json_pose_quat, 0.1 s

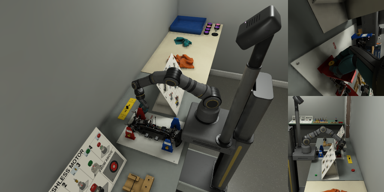R 494 63 51, 28 43 -86, -95 0 -31, 4, tips 13 27 104, 15 52 105, 5 36 56. Base. Camera 68 870 1066, 32 -66 -68, -92 -39 -6
{"arm": {"position": [0.494, 0.063, 0.051], "rotation": [0.264, -0.704, 0.658, 0.046], "gripper": 0.004, "thumb": [0.013, 0.027, 0.104], "index": [0.015, 0.052, 0.105], "middle": [0.005, 0.036, 0.056]}, "base": [0.000, 0.000, 0.000]}

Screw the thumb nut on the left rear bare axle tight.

{"arm": {"position": [0.496, 0.062, 0.048], "rotation": [0.154, -0.688, 0.692, 0.158], "gripper": 0.000, "thumb": [0.016, 0.049, 0.096], "index": [0.016, 0.034, 0.097], "middle": [0.005, 0.036, 0.054]}}
